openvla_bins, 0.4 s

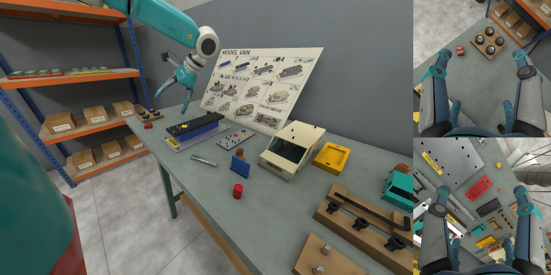R 391 34 -55, 0 85 53, -75 -35 56, 126, tips 0 -73 123, 72 0 123, 0 72 123, -72 0 123. L -122 -153 525, -57 58 58, -51 -81 30, 126, tips 0 71 124, 71 0 123, 0 -70 123, -70 0 123. Base. Head 42 32. Camera 255, 0 -85 -53

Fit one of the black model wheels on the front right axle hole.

128 128 128 128 128 128 255 128 128 128 128 128 128 128 128 128 128 128 128 70 123 161 181 77 101 255 128 128 128 128 128 128 128 128 128 128 128 128 128 128 128 128 128
